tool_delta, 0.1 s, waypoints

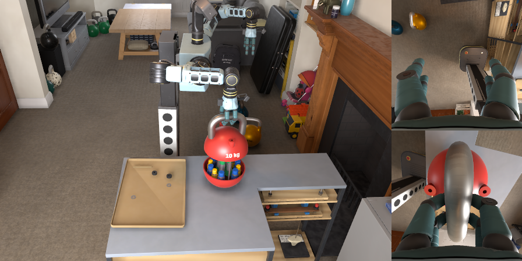R 159 806 1273, 0 100 0, 26 1 -97, 0, tips 20 -4 130, 19 8 130, -19 7 130, -19 -6 129. L 344 732 2008, 0 100 0, -4 0 -100, 112, tips 19 66 131, 19 -66 131, -19 -66 131, -19 66 131. Base. Camera 1158, 1 56 83, 100 -2 0

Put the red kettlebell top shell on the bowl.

R500500525499501501501t500509496i500487493m500488494r500513494 L499500499500500500500 B500500500
